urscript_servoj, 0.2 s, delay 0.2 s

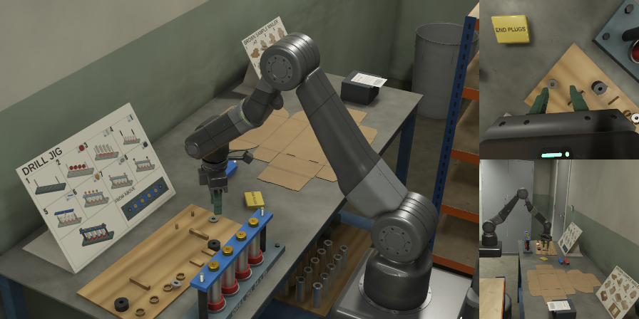R joints 3 49 82 0 49 -43, 589 -90 73, 0 0 -100, -64 77 0, 42. Torso joints 490. Base. Camera -183 1198 1147, 41 -75 -53, -88 -48 0
servoj([0.0469, 0.8545, 1.4292, 0.0025, 0.8603, -0.7433])
rq_move(159)
set_torso([0.490])
set_base([0.000, 0.000, 0.0000])

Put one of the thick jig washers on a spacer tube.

servoj([0.0626, 0.9238, 1.3815, -0.0006, 0.8313, -0.7569])
